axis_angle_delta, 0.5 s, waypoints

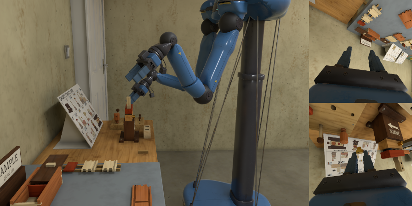R 585 -49 171, 63 43 -65, -57 82 -2, 21. L 543 484 387, 66 39 -64, -50 87 1, 52. Base. Camera 499 1584 540, -4 -97 -23, -100 4 0

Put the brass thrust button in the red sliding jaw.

right position: -0.3 10.1 5.0; rotation: -0.09 0.02 1.00 8.2; gripper: 0.0
left position: 0.0 0.0 0.0
base: 0.0 0.0 0.0
